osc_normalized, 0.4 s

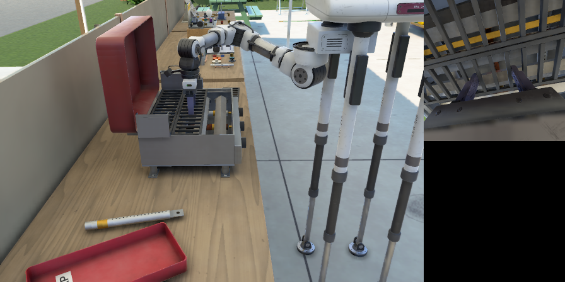R 687 107 167, 0 0 -100, 1 -100 0, 70. Base. Camera 545 1379 674, 5 -89 -45, -100 -4 -3

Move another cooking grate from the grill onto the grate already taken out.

[-0.106, -0.077, 0.171, 0.000, 0.000, 0.000, -0.09, 0.000, 0.000, 0.000]
